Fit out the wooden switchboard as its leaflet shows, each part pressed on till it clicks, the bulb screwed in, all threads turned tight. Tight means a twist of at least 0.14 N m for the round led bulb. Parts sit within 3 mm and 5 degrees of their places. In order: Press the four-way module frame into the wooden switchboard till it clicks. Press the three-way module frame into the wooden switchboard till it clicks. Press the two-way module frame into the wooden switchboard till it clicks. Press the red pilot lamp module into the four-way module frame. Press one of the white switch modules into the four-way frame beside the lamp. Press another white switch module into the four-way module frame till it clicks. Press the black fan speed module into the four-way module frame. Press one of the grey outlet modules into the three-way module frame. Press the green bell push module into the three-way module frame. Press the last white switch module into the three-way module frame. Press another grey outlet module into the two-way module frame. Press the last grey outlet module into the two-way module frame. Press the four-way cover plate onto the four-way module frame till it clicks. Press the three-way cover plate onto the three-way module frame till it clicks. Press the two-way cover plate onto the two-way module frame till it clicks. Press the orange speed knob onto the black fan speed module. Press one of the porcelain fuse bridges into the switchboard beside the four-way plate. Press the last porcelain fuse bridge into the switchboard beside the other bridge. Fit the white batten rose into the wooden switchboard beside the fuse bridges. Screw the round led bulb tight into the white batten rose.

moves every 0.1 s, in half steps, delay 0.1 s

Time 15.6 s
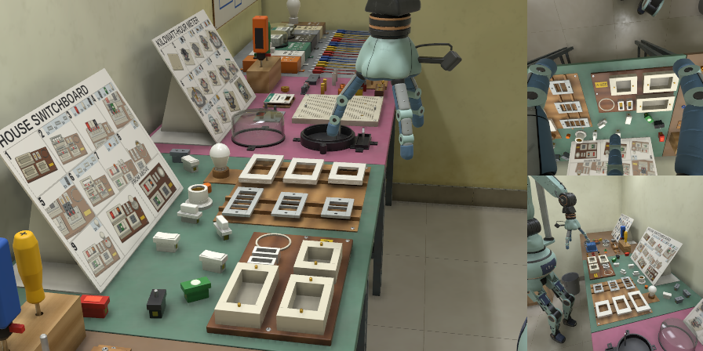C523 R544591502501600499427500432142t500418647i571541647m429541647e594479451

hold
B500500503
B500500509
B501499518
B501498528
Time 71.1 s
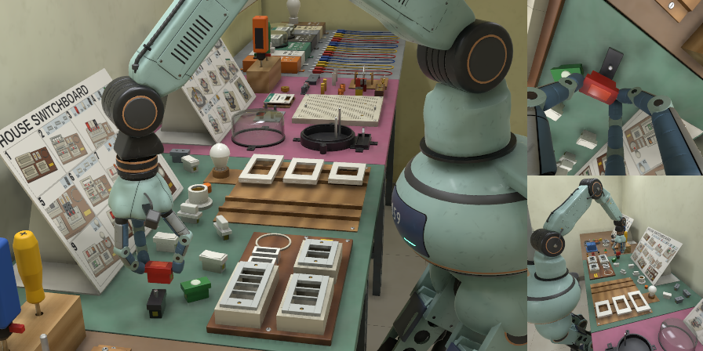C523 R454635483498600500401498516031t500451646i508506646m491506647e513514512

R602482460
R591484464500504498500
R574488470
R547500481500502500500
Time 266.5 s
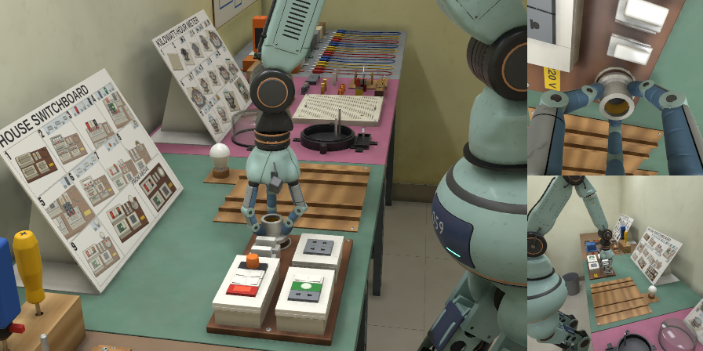C523 R500641525499600500411499545034t500476647i522512648m478513648e538500526

R500508500
R500506500
R500506500
hold
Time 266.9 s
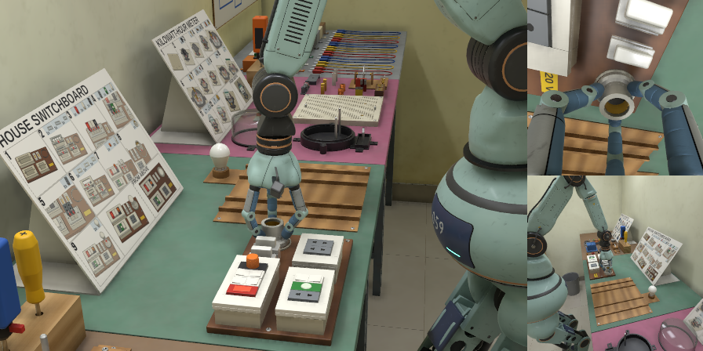C523 R501643525498600500411498545034t500476647i522512648m478513648e537501526

R500502500
hold
hold
R500506500
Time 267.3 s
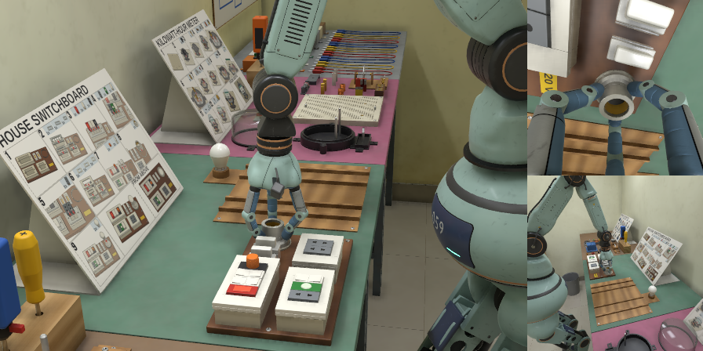C523 R501643524498600500411498545034t500476647i522512648m478513648e537501526

R500510500
R500514500
R500518500t500501500i497498499m504498499
R500522500i495498497m506498498
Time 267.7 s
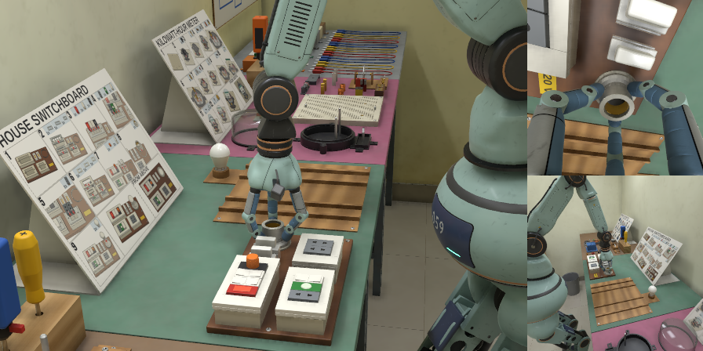C523 R501644525498600500411498545034t500477647i522513648m478513647e536501526

R500526500t500503500i492497496m508497497
Rt500505499i490496496m511496497
Rt500507499i487495497m513495498
R500512498500500500500t500508499i484494497m515495499
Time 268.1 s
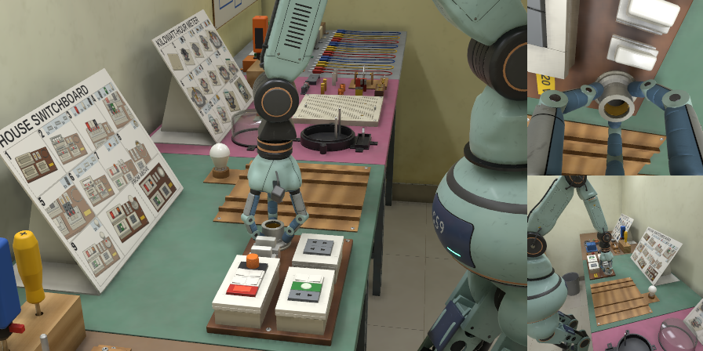C523 R501645525498600501411497545035t500476647i523513646m477513646e535502526

R500504498
R500500498
R500496500t500503498i495498498m505498498
R500496500t500504496i493497496m507497495
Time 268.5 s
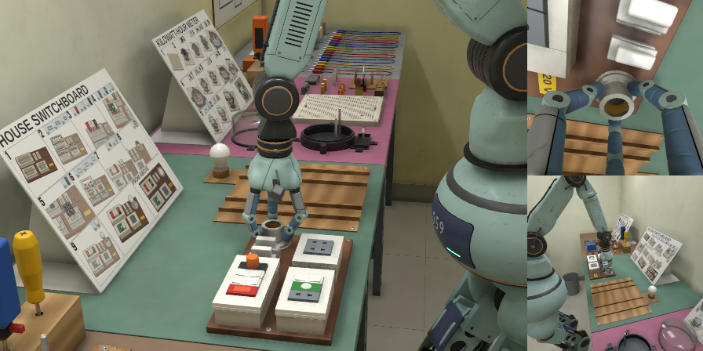C523 R501644525498600501411497545035t500476648i522513648m477513649e536501526

R500496500t500505494i492496495m506498495
Rt500507494i490495494m508497495
Rt500508495i488494493m512495493
Rt500510497i485493492m515493493
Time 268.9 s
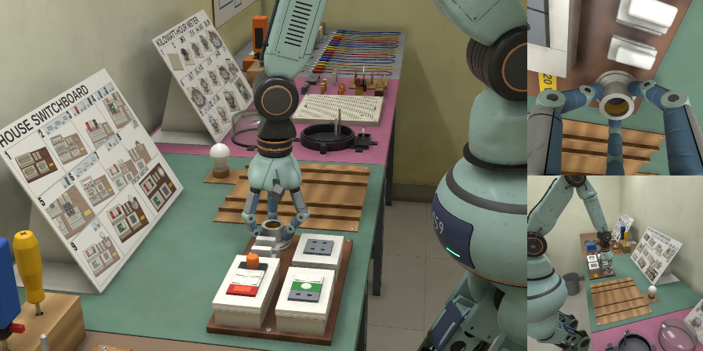C523 R501644525498600501411498545035t500476644i523513647m477513647e536501526

hold
Rt500493500i508505500m492505500
Rt500487499i514508500m487508500
R500494500t500484498m487507499
Rt500494500i507504500m494504500
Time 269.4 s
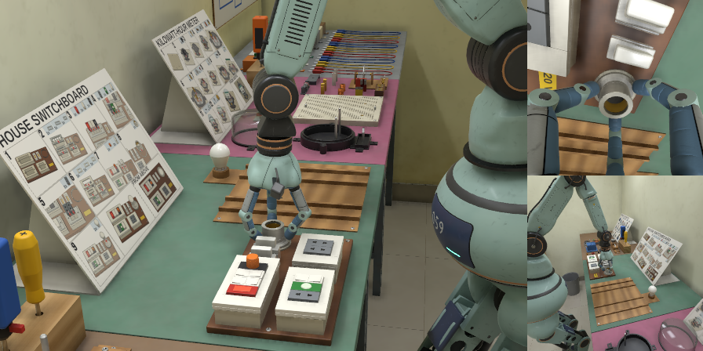C523 R501643525497600501411497545054t500467644i531518646m469518646e537501526

Rt500501502i498499500m502499500
Rt500504502i495497500m505497500
Rt500503502m505497501
hold
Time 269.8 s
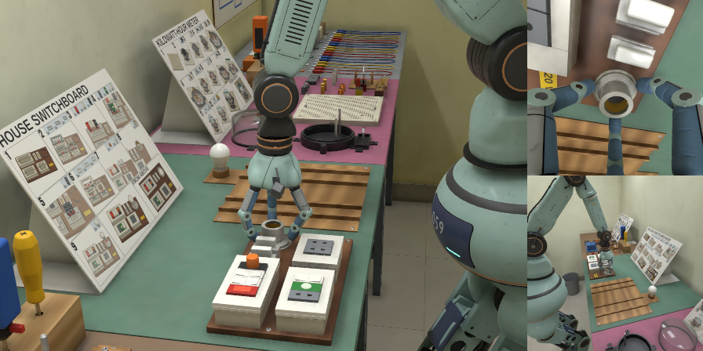C523 R501643525498600501411497545055t500465646i531518646m469518646e537501526

hold
hold
hold
R499476504
R496450513
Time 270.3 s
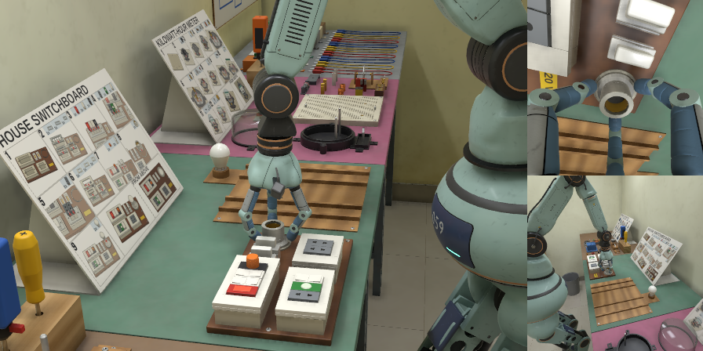C523 R501643525498600501411498545052t500466647i530517646m471517647e537501526

R486438545500496500500
R476442578500492498500
R468462602500492498500
R462482613502490498500
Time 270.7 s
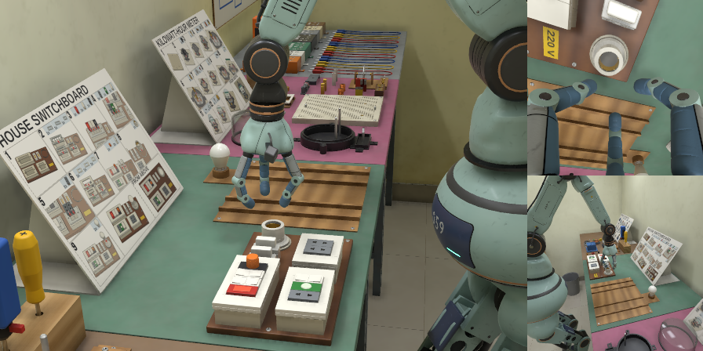C523 R497630537498600500409498542052t500466647i530517646m471517647e544494531

R463494617502488500500
R463494617502488500500
R463494617502488500500
R462496615502488500500
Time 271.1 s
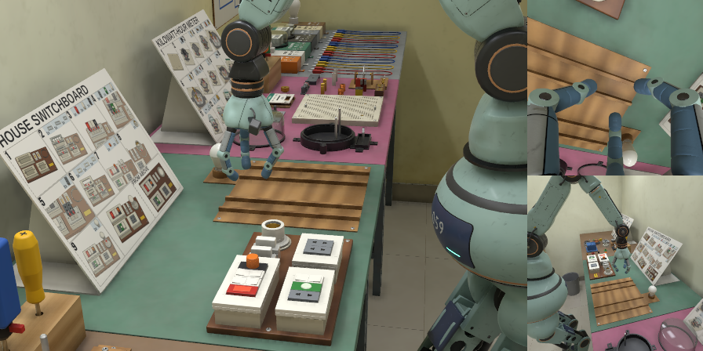C523 R488628562499600500406499534052t500466647i530517646m471517647e541497543

R463496617502488498500
R464494614502490498500
R464494614502490500500
R463496610502492500500
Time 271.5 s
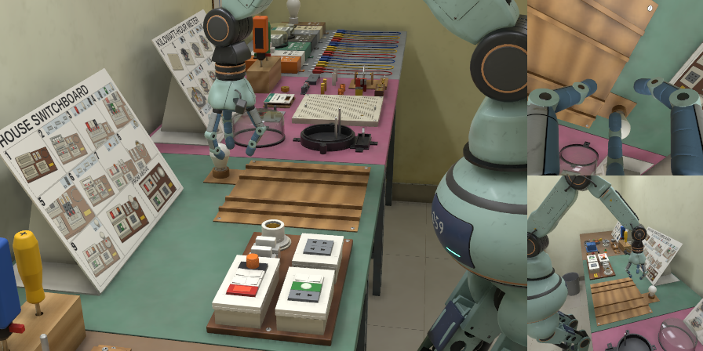C523 R479627587500600499403500526052t500466647i530517646m471517647e536504555

R467496598502494500500
R474498580502494502500
R484504554
R490508532
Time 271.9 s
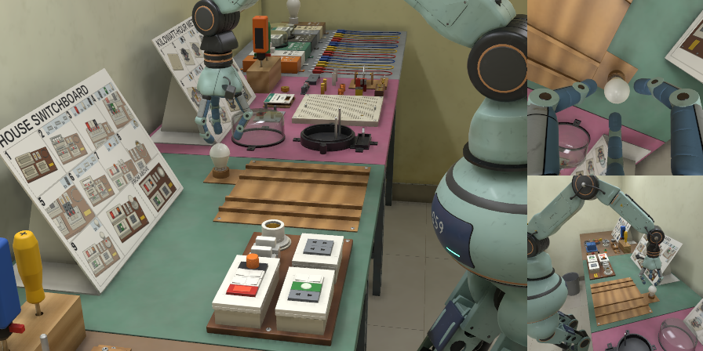C523 R473627607500600500402500521052t500466647i530517646m471517647e533513566

R495506515
hold
hold
hold
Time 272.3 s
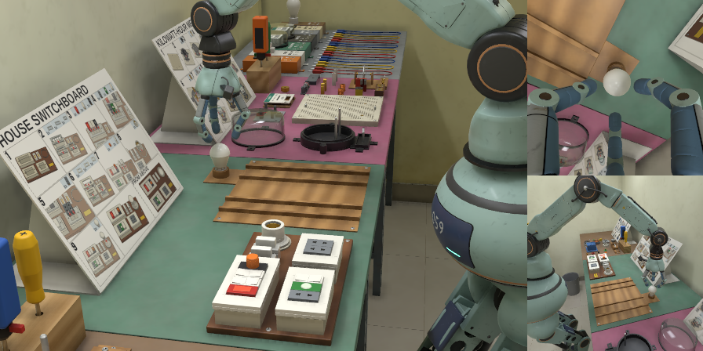C523 R472628610500600500402500521052t500466647i530517646m471517647e531516569

hold
R498514498
R496526499
R498534498500500498500
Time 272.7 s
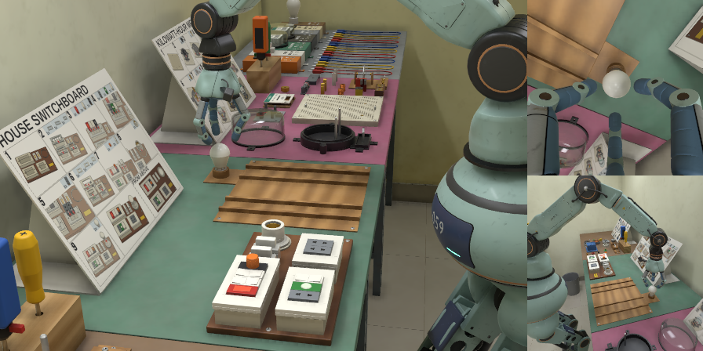C523 R472630609500600500402500521052t500466647i530517646m471517647e531517569

R500536500
R500532500
R500524500
R500514500
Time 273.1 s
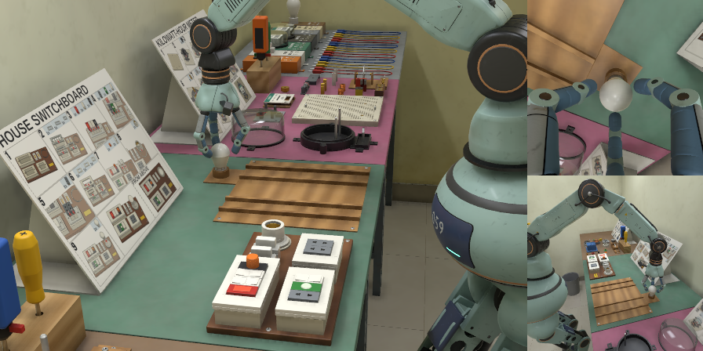C523 R471637609501600500402501521052t500466647i530517646m471517647e529521570

R500510500
hold
hold
hold
